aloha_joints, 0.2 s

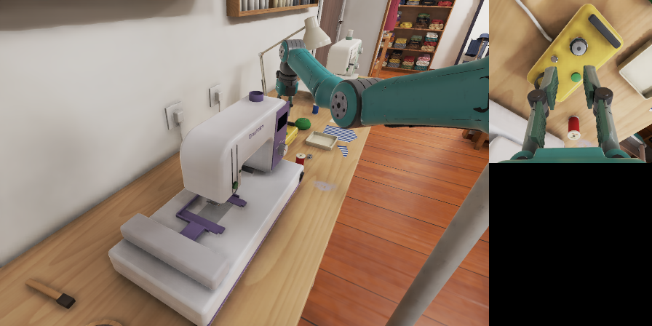R joints 46 60 42 0 -94 0, 878 -598 136, 9 -9 -99, -72 -70 -1, 30. Camera 532 324 538, 41 -73 -55, -87 -49 1
[0.805, 1.040, 0.733, 0.008, -1.646, -0.003, 0.31]

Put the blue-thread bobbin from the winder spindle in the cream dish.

[0.812, 1.040, 0.678, -0.002, -1.575, -0.003, 0.31]
